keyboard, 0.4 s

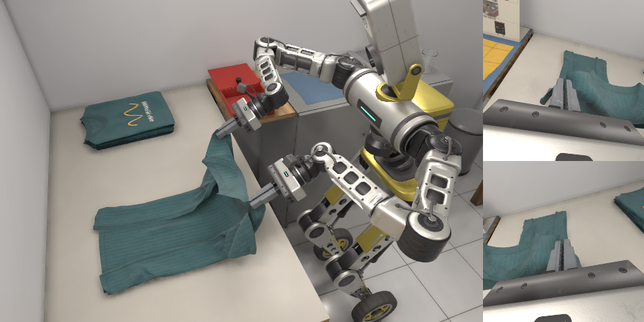R -72 738 926, -83 47 -29, -33 0 94, 4. L 28 738 644, -83 47 -29, -33 0 94, 4. Base. Camera 1748, -1 68 73, 100 1 0

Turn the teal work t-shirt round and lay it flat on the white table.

R> d3 f2 w2 i2 q4 j1 x4 L> d4 f2 w1 k2 e4 l1 x1
